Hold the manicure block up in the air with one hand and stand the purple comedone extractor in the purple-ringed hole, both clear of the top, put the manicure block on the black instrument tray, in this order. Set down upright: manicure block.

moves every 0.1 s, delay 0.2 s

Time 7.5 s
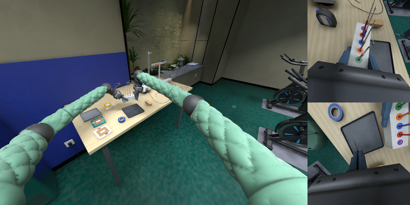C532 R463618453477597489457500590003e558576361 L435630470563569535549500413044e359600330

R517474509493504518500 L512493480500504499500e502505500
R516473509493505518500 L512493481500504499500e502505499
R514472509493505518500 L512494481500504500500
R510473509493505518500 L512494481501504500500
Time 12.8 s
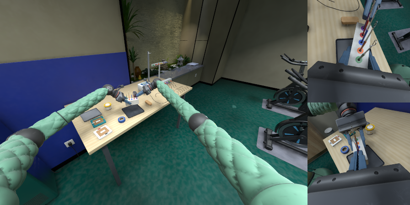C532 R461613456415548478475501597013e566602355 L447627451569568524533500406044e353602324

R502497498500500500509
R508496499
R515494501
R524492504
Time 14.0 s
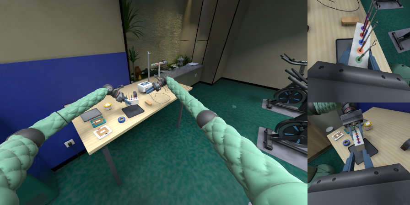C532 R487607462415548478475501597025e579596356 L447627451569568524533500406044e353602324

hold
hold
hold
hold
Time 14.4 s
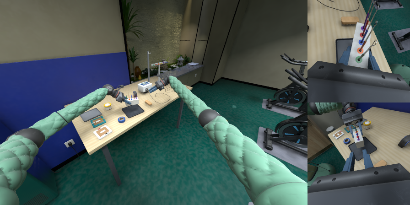C532 R490606463415548478475501597025e580596356 L447627451569568524533500406044e353602324

L500503499
L500510499
R501498499 L501519498
L501523498
L500526498e510513503
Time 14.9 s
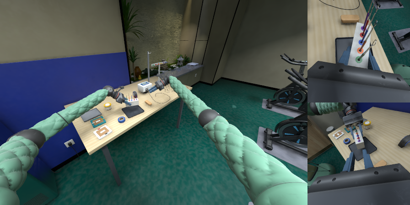C532 R490606463415548477475501597025e579595356 L447632451569568524533500406044e353604323

L500524499
L500521499
L501517498
L501509499
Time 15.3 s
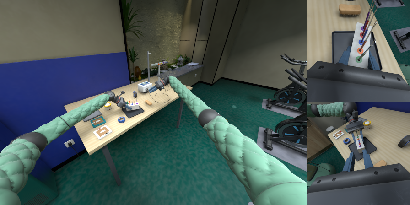C532 R490606463415548477475501597025e579595356 L447644451569568524533500406044e355608322

L501503499
L500499499
hold
R501498498
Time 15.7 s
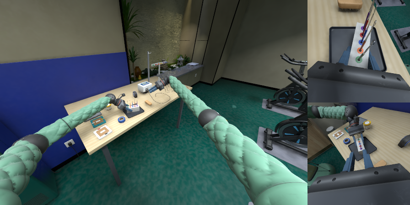C532 R490606463415548478475501597025e579595356 L447648451569568524533500406044e355610322

hold
L501499499500500500522
hold
hold
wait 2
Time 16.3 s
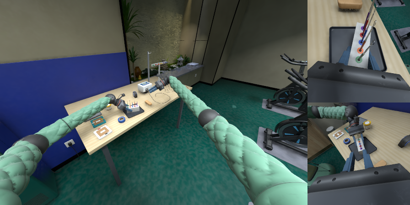C532 R490606464415548478475501597025e579595356 L446648451569568524533500406058e355610322

hold
L500497498
L495491496
L489485495
L483478493
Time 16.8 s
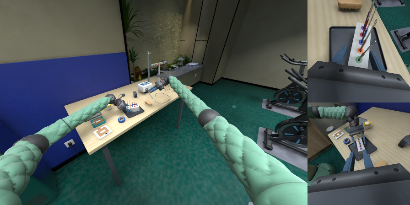C532 R490606464415548478475501597025e579595356 L446648451569568524533500406066e354610321

L479474491
L476470490
L475469490e489486496
L476468491
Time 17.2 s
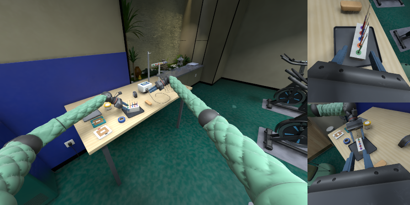C532 R490606464415548478475501597025e579595356 L439639448569568524533500406066e348606317

L478469492
L482474493
L486479494
L492487496
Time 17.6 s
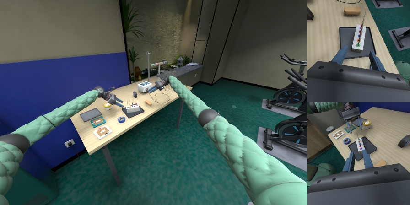C532 R490606464415548478475501597025e579595356 L428627445569568524533500406066e342599313

L498494498
hold
hold
hold
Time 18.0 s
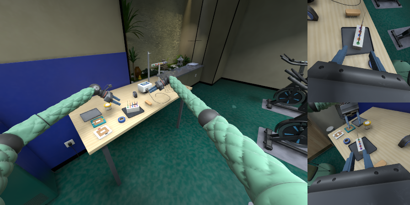C532 R490606464415548477475501597025e579595357 L425623444569568524533500406066e341598313

hold
hold
hold
L501498499
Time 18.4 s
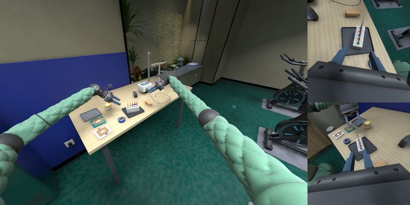C532 R490606464415548477475501597025e579595356 L426623444569568524533500406066e341598312

hold
hold
hold
hold
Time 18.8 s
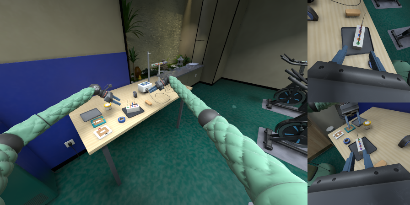C532 R490606464415548478475501597025e579595356 L426623444569568524533500406066e341598313

done
